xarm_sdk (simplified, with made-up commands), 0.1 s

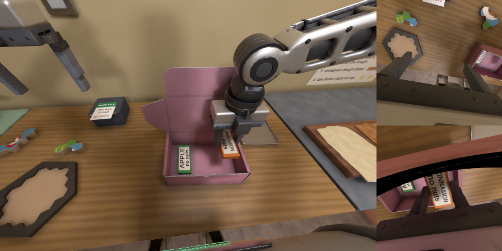R 311 -138 926, -1 -1 -100, -4 -100 1, 44. L 370 237 1081, 0 0 -100, 0 -100 0, 110. Base. Head -6 48. Camera 119 -8 1212, 66 -7 -74, -11 -99 0
right.set_servo_cartesian([311.0, -137.5, 925.9, 179.6, 0.4, -2.3])
right.set_gripper_position(337)
left.set_servo_cartesian([369.6, 237.4, 1080.9, -179.9, 0.0, 0.0])
left.set_gripper_position(850)
base.move(0.0, 0.0, 0.0)
head.move(-6.1, 48.1)

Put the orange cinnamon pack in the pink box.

right.set_servo_cartesian([313.4, -136.4, 915.4, 179.9, 0.0, -3.9])
right.set_gripper_position(319)
left.set_servo_cartesian([369.4, 237.2, 1081.1, -180.0, 0.0, 0.0])
head.move(-6.1, 48.0)
